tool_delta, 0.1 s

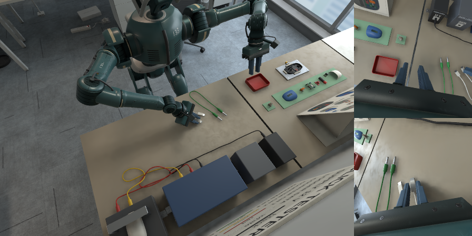R 96 792 438, 65 76 6, -35 37 -86, 16. L 363 630 613, 19 90 -38, -90 0 -44, 27. Base. Camera 813, 0 87 49, 100 0 0

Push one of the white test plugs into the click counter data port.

R496497505492500494497 L500499500 B500500500
